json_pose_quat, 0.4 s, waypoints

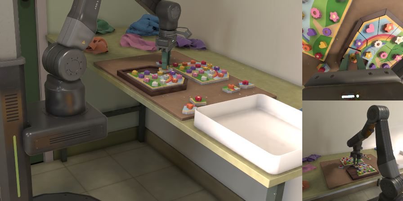R 511 20 65, 0 1 -100, -81 -58 0, 22. Base. Camera -519 -1417 632, 52 77 -38, 84 -54 4
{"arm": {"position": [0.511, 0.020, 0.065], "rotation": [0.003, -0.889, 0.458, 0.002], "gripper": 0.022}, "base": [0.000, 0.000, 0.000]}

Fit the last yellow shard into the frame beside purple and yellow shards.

{"arm": {"position": [0.512, 0.018, 0.054], "rotation": [0.004, -0.889, 0.458, 0.001], "gripper": 0.012}}
